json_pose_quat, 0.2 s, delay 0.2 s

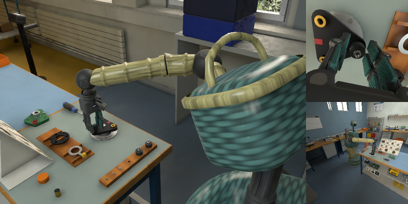R 822 -312 70, 0 0 -100, 23 97 0, 38. Base. Camera 6 331 805, 51 -68 -53, -81 -58 -3
{"arm": {"position": [0.822, -0.312, 0.070], "rotation": [0.001, 0.116, 0.993, 0.000], "gripper": 0.038}, "base": [0.000, 0.000, 0.000]}

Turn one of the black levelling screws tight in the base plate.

{"arm": {"position": [0.823, -0.311, 0.070], "rotation": [0.000, 0.119, 0.993, 0.000], "gripper": 0.000}}
